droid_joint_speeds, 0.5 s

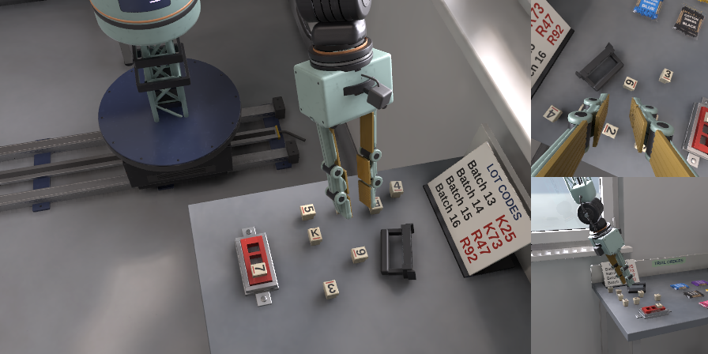R joints -23 45 113 56 -7 -50, 837 302 94, 44 8 -89, 27 -96 5, 35. Torso joints 157. Camera 1249 53 836, -54 13 -83, 21 98 1

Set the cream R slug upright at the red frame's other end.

[-0.27, 0.08, 0.07, 0.07, -0.49, 0.70, 0.80, 0.000]
